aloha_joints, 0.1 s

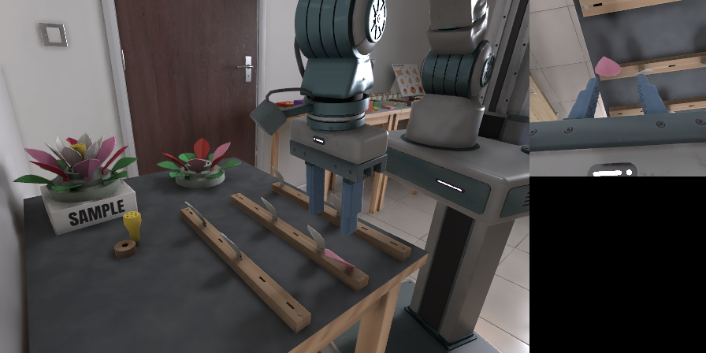R joints -21 34 6 106 -3 46 16, 488 206 892, -11 -3 -99, 21 -98 1, 47. Torso joints 513. Base. Camera 700 496 1080, -35 -86 -37, -93 36 2
[-0.361, 0.597, 0.102, 1.847, -0.052, 0.808, 0.272, 0.43, 0.513, 0.000, 0.000, 0.000]

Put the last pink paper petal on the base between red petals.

[-0.389, 0.641, 0.110, 1.836, -0.074, 0.778, 0.264, 0.43, 0.513, 0.000, 0.000, 0.000]
